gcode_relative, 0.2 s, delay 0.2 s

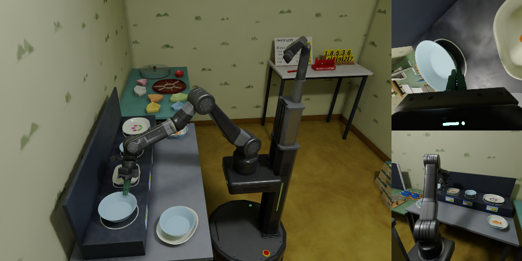R 693 279 151, 17 47 -87, -30 -81 -50, 2. Base. Camera 439 1198 1055, -7 -84 -54, -100 8 -1

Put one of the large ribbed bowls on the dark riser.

G91 G1 X0.1 Y-0.2 Z-1.0 A0.0 B0.0 C0.0 S0.0
